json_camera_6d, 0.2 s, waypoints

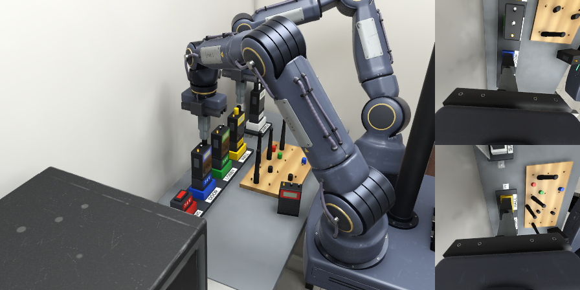R 72 -142 1319, -1 86 52, 90 23 -37, 0. L -36 -29 1150, -1 86 52, 90 23 -38, 0. Base. Camera 763, 1 -86 -52
{"right": {"position": [0.072, -0.142, 1.319], "rotation": [0.440, -0.462, 0.770, 0.898, 0.234, -0.373], "gripper": 0.000}, "left": {"position": [-0.036, -0.029, 1.150], "rotation": [0.444, -0.462, 0.768, 0.896, 0.235, -0.377], "gripper": 0.000}, "base": [0.000, 0.000, 0.000]}

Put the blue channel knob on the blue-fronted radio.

{"right": {"position": [0.108, -0.135, 1.306], "rotation": [0.440, -0.462, 0.770, 0.898, 0.233, -0.374], "gripper": 0.030}, "left": {"position": [-0.027, -0.034, 1.138], "rotation": [0.452, -0.464, 0.762, 0.892, 0.241, -0.382], "gripper": 0.000}, "base": [0.000, 0.000, 0.000]}
